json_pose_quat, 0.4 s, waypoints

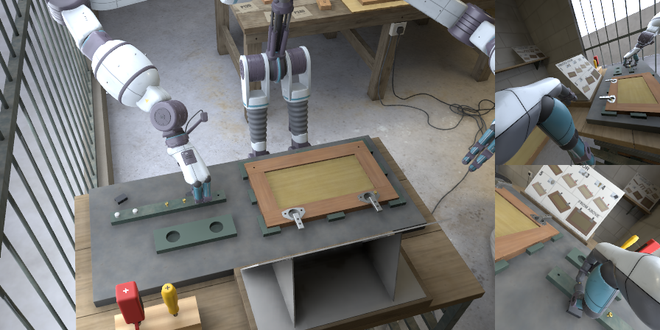R 554 -430 61, 9 2 -100, 98 18 10, 0, tips 24 44 133, 27 69 135, 9 54 88. L 712 318 191, -4 -42 -91, -55 76 -33, 119, tips 21 14 152, 30 -130 154, 6 -130 154. Base. Camera 1407 -522 1078, -67 18 -72, 26 96 0
{"right": {"position": [0.554, -0.430, 0.061], "rotation": [0.030, 0.641, 0.766, 0.037], "gripper": 0.000, "thumb": [0.024, 0.044, 0.133], "index": [0.027, 0.069, 0.135], "middle": [0.009, 0.054, 0.088]}, "left": {"position": [0.712, 0.318, 0.191], "rotation": [0.082, 0.278, -0.936, 0.202], "gripper": 0.119, "thumb": [0.021, 0.014, 0.152], "index": [0.030, -0.130, 0.154], "middle": [0.006, -0.130, 0.154]}, "base": [0.000, 0.000, 0.000]}

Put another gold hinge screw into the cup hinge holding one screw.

{"right": {"position": [0.559, -0.409, 0.090], "rotation": [0.032, 0.641, 0.766, 0.039], "gripper": 0.001, "thumb": [0.024, 0.047, 0.133], "index": [0.027, 0.068, 0.135]}}
